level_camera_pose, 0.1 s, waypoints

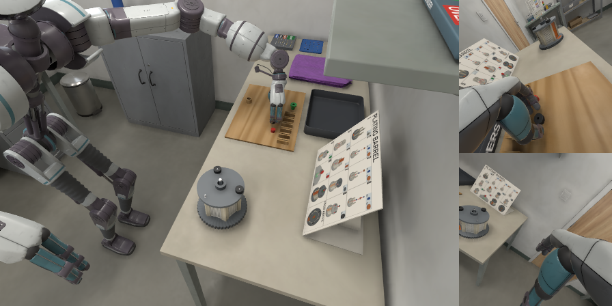R -362 504 193, 0 100 0, 96 0 -27, 119, tips 21 -14 152, 30 130 154, 6 130 155. L 196 799 980, 0 100 1, -5 -1 100, 34, tips 21 -31 153, 34 -85 155, 9 -85 155. Base. Camera 844, -1 73 68, 100 2 0
R410626298500600500596500473119t500500500i500500500m500500500 L549700495500600501495499600034t500500500i500500500m500500500 B500500500

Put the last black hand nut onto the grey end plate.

L549703494500600501496499600030t500496500i500504500m500504500 B501501500
